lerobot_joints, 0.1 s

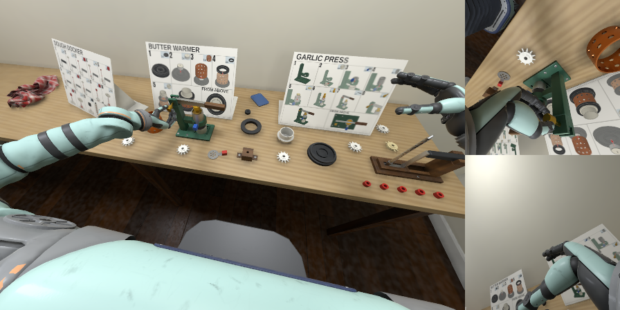R joints -6 74 19 130 104 -22 73, 410 -260 1270, 26 96 -10, 96 -25 11, 81, tips 13 -10 103, 18 89 104, 3 90 105. L joints 12 80 -23 122 54 -36 -97, 495 338 1069, 100 0 -2, 2 51 86, 10, tips 13 -27 104, 17 -51 106, 4 -48 105. Torso joints 338. Base. Camera 84 14 1456, 55 11 -83, 19 -98 -1
{"right_j1.pos": -6.2, "right_j2.pos": 73.7, "right_j3.pos": 18.8, "right_j4.pos": 130.0, "right_j5.pos": 104.0, "right_j6.pos": -21.9, "right_j7.pos": 73.2, "right_grip.pos": 100, "right_thumb_x.pos": 12.6, "right_thumb_y.pos": -10.3, "right_thumb_z.pos": 103.3, "right_index_x.pos": 17.8, "right_index_y.pos": 89.0, "right_index_z.pos": 104.3, "right_middle_x.pos": 3.4, "right_middle_y.pos": 89.6, "right_middle_z.pos": 105.3, "left_j1.pos": 12.3, "left_j2.pos": 80.2, "left_j3.pos": -22.9, "left_j4.pos": 121.8, "left_j5.pos": 53.7, "left_j6.pos": -36.0, "left_j7.pos": -97.3, "left_grip.pos": 13, "left_thumb_x.pos": 12.7, "left_thumb_y.pos": -26.9, "left_thumb_z.pos": 104.5, "left_index_x.pos": 17.4, "left_index_y.pos": -51.1, "left_index_z.pos": 105.6, "left_middle_x.pos": 3.6, "left_middle_y.pos": -48.4, "left_middle_z.pos": 105.0, "t1.pos": 338.2, "forward.pos": 0.0, "left.pos": 0.0, "turn_left.pos": 0.0}

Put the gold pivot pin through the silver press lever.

{"right_j1.pos": -6.2, "right_j2.pos": 73.7, "right_j3.pos": 18.8, "right_j4.pos": 130.0, "right_j5.pos": 104.0, "right_j6.pos": -21.9, "right_j7.pos": 73.2, "right_grip.pos": 100, "right_thumb_x.pos": 12.6, "right_thumb_y.pos": -10.3, "right_thumb_z.pos": 103.3, "right_index_x.pos": 17.8, "right_index_y.pos": 89.0, "right_index_z.pos": 104.3, "right_middle_x.pos": 3.4, "right_middle_y.pos": 89.6, "right_middle_z.pos": 105.3, "left_j1.pos": 13.0, "left_j2.pos": 80.0, "left_j3.pos": -23.3, "left_j4.pos": 121.4, "left_j5.pos": 54.0, "left_j6.pos": -36.0, "left_j7.pos": -97.6, "left_grip.pos": 0, "left_thumb_x.pos": 14.4, "left_thumb_y.pos": -41.0, "left_thumb_z.pos": 99.7, "left_index_x.pos": 16.7, "left_index_y.pos": -39.0, "left_index_z.pos": 101.0, "left_middle_x.pos": 4.0, "left_middle_y.pos": -45.7, "left_middle_z.pos": 103.7, "t1.pos": 338.2, "forward.pos": -0.1, "left.pos": 0.1, "turn_left.pos": 0.0}
